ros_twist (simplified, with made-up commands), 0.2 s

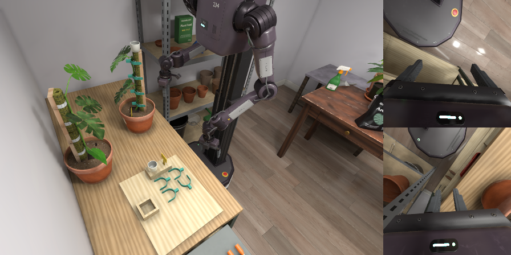R 252 -205 910, -1 1 -100, 75 66 0, 26. L 158 191 685, -15 8 -99, -43 89 14, 110. Base. Camera 780 789 1665, -45 -58 -68, -83 55 8

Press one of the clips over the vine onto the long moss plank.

right_twist: {linear: {x: 0.105, y: 0.195, z: 0.089}, angular: {x: 0.24, y: -0.21, z: 0.24}}
right_gripper: {position: 0.026}
left_twist: {linear: {x: 0.085, y: 0.114, z: 0.114}, angular: {x: -0.02, y: -0.62, z: -0.24}}
left_gripper: {position: 0.070}
cmd_vel: {linear: {x: 0.000, y: 0.000}, angular: {z: 0.00}}
